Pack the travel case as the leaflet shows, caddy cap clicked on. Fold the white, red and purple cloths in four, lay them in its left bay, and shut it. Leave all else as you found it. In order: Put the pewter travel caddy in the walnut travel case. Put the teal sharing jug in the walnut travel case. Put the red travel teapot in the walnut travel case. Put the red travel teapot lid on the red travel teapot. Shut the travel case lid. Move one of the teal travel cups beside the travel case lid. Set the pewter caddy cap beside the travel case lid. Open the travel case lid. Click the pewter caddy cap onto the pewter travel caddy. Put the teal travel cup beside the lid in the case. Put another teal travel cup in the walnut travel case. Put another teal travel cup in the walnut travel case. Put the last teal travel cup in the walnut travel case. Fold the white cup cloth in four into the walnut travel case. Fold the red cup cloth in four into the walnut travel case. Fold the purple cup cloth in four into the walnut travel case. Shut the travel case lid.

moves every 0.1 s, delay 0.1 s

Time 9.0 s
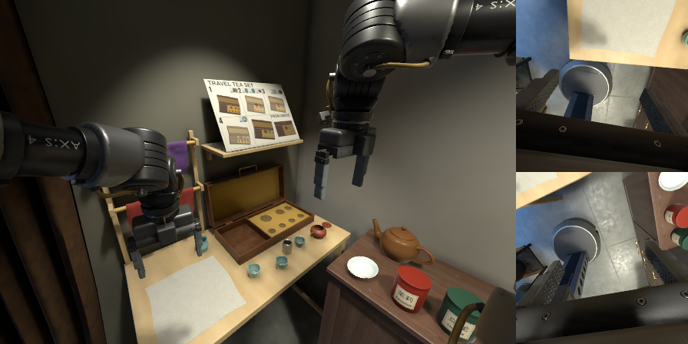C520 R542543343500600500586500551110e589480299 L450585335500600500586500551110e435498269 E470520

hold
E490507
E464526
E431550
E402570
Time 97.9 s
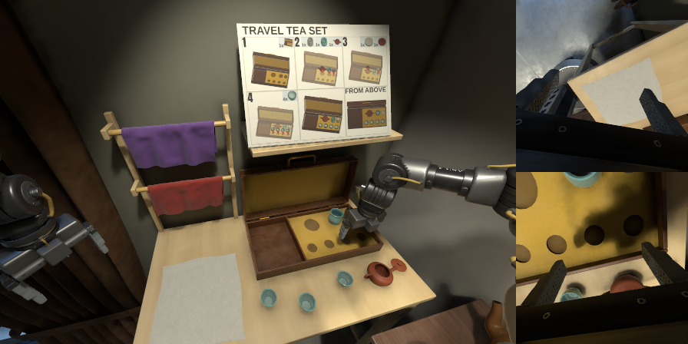C535 R588645360504599510597494525102e629557316 L398606305500600500545500589110e361514260 E486535

R511501479492485496500e500487500
R511501478492485496500e502491499
R511501479492485496500e502495499
R512501478492485496500e501493499
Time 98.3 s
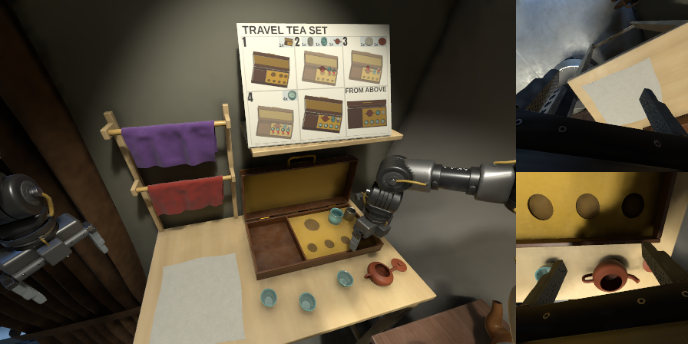C535 R593645352507600501588493546102e630553315 L398605305500600500545500589110e362514260 E486535

R512501479492485497500e501492499
R511501479492485497500
R511501478492485496500
R512501479492485496500
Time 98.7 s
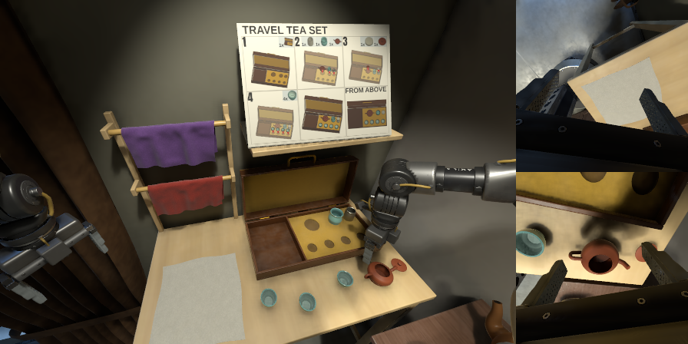C535 R598646343513599492576496565102e630550315 L398605305500600500545500589110e362514260 E486535

R512501479492484496500
R509500484494488497500e499496501
R505500491e499494501
R501500498499499500500e499496501
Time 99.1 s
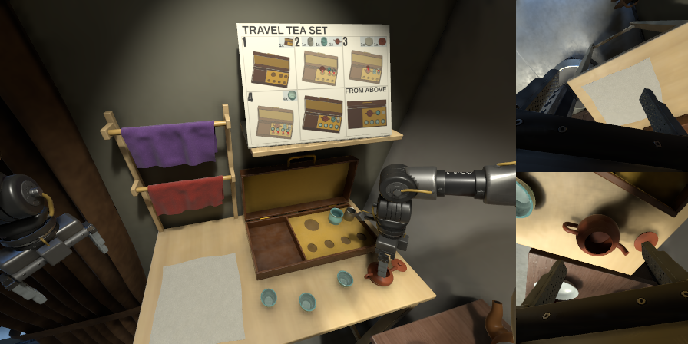C535 R602646335520597485561499580102e630550315 L398605305500600500545500589110e361514260 E486535

Re500500500
hold
hold
R499510500
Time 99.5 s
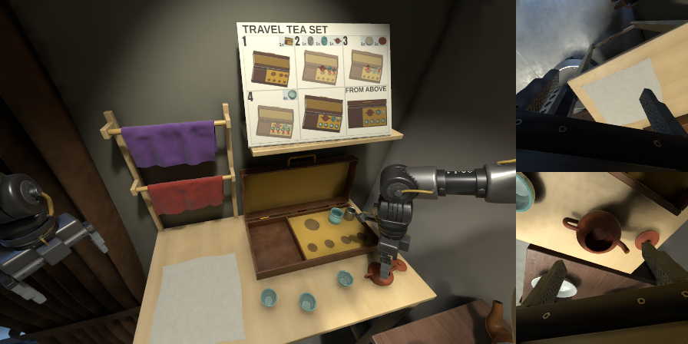C535 R603646334520597485560500580102e630549315 L398605305500600500545500589110e362514260 E486535

R498522500
R498528501
R498527502
R500521500
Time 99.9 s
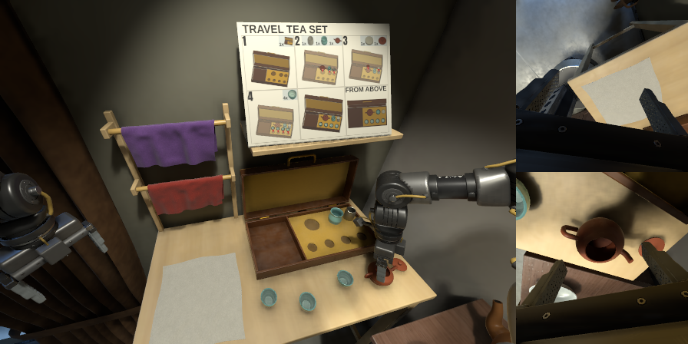C535 R602653334521597484560500580102e628552317 L398605305500600500545500589110e362514260 E486535

R501515498
R502511497
R503511498
R503512499
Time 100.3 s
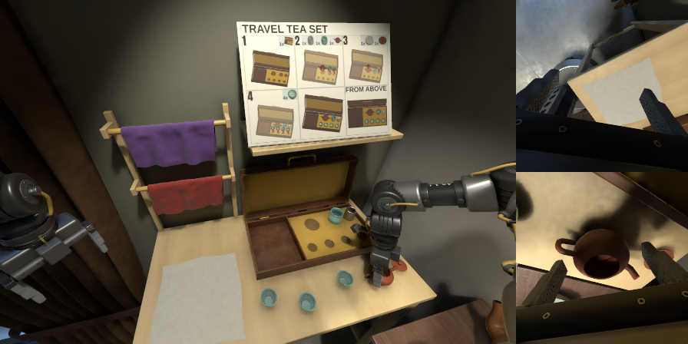C535 R602660334521597484560500580102e627556318 L398605305500600500545500589110e362514260 E486535

R502511499
R501507498
hold
hold
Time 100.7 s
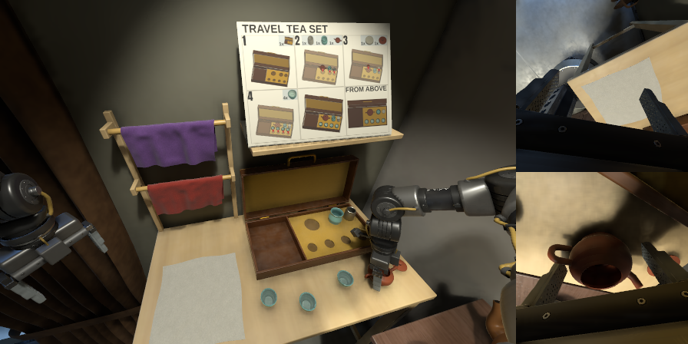C535 R603664333521597484560500580102e627558318 L398605305500600500545500589110e362514260 E486535

hold
hold
R500500500500500500496
hold
hold
